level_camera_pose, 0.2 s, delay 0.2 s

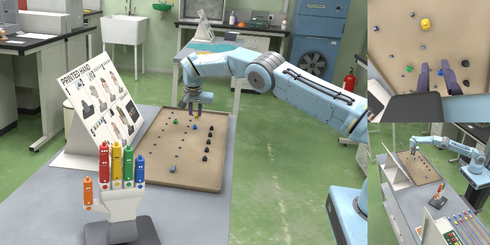R 64 474 1323, 5 97 23, 98 0 -22, 23. Base. Camera 1430, 2 37 93, 100 -7 0
R516619581505597523598500478023 B500500500

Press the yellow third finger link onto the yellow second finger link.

B503433499
